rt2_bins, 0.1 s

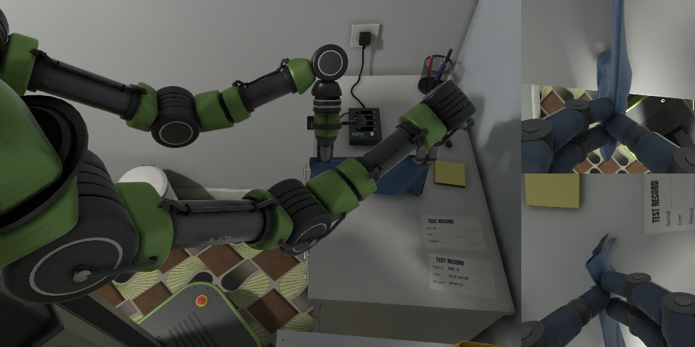R 740 -256 719, 1 -6 -100, -70 -71 3, 0, tips 0 -7 146, 12 4 147, -12 5 147. L 581 -100 719, 1 2 -100, -71 -71 -2, 0, tips 0 8 145, 12 -4 147, -12 -4 147. Camera 147 -516 1480, 30 51 -81, 77 -62 -11

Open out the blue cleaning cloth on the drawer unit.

0 138 136 128 127 127 128 255 128 128 128 128 128 128 128 128 128 139 136 128 128 128 128 255 128 128 128 128 128 128 128 128 128
